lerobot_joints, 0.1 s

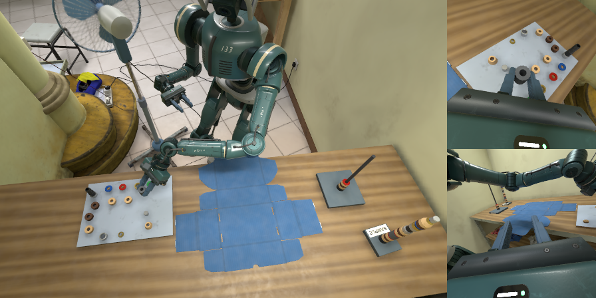R joints -12 13 -8 128 -87 70 -65, 303 -18 162, 11 99 1, 99 -11 1, 42. L joints 64 29 -71 81 28 -59 -124, 677 141 108, 76 -4 -65, -5 -100 1, 26. Torso joints 382. Base. Camera 741 605 967, -41 -36 -84, -68 73 1
{"right_j1.pos": -11.9, "right_j2.pos": 13.3, "right_j3.pos": -8.1, "right_j4.pos": 128.2, "right_j5.pos": -86.6, "right_j6.pos": 69.5, "right_j7.pos": -65.0, "right_grip.pos": 38, "left_j1.pos": 64.2, "left_j2.pos": 28.6, "left_j3.pos": -71.0, "left_j4.pos": 81.2, "left_j5.pos": 27.9, "left_j6.pos": -59.5, "left_j7.pos": -123.7, "left_grip.pos": 24, "t1.pos": 381.6, "forward.pos": 0.0, "left.pos": 0.0, "turn_left.pos": 0.0}

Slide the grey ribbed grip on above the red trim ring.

{"right_j1.pos": -11.9, "right_j2.pos": 13.3, "right_j3.pos": -8.1, "right_j4.pos": 128.3, "right_j5.pos": -86.7, "right_j6.pos": 69.5, "right_j7.pos": -65.0, "right_grip.pos": 38, "left_j1.pos": 68.9, "left_j2.pos": 30.2, "left_j3.pos": -68.9, "left_j4.pos": 84.1, "left_j5.pos": 32.9, "left_j6.pos": -66.6, "left_j7.pos": -125.2, "left_grip.pos": 19, "t1.pos": 381.6, "forward.pos": 0.0, "left.pos": 0.0, "turn_left.pos": 0.0}
